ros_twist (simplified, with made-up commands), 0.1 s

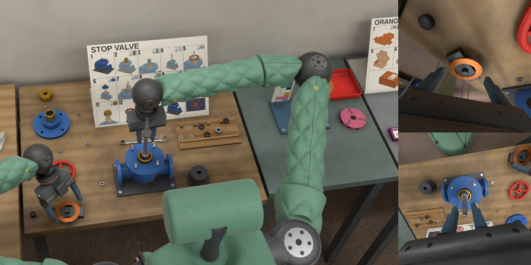R 579 20 1003, 0 0 -100, 0 100 0, 30. L 499 290 818, -38 -28 -88, 59 -81 0, 94. Base. Camera -459 309 2437, 56 -25 -79, -29 -95 10

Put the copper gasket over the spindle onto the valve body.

right_twist: {linear: {x: -0.001, y: 0.002, z: 0.107}, angular: {x: 0.00, y: 0.00, z: 0.00}}
right_gripper: {position: 0.030}
left_twist: {linear: {x: 0.000, y: 0.000, z: -0.019}, angular: {x: 0.00, y: 0.00, z: 0.00}}
left_gripper: {position: 0.094}
cmd_vel: {linear: {x: 0.000, y: 0.000}, angular: {z: 0.00}}
